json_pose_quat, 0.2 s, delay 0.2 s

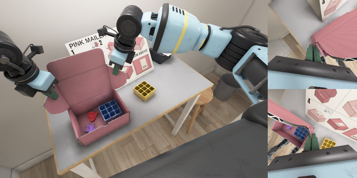R 561 -108 1007, 18 26 -95, 83 -56 1, 2. L 523 129 1002, 15 -10 -98, -60 -80 -1, 2. Base. Camera 159 -28 1364, 61 -24 -76, -37 -93 0
{"right": {"position": [0.561, -0.108, 1.007], "rotation": [0.072, -0.873, -0.461, -0.143], "gripper": 0.002}, "left": {"position": [0.523, 0.129, 1.002], "rotation": [0.026, 0.945, -0.314, 0.086], "gripper": 0.002}, "base": [0.000, 0.000, 0.000]}

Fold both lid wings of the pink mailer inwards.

{"right": {"position": [0.550, -0.097, 1.007], "rotation": [0.030, -0.962, -0.221, -0.156], "gripper": 0.000}, "left": {"position": [0.517, 0.116, 1.002], "rotation": [0.003, 0.994, -0.061, 0.088], "gripper": 0.000}}
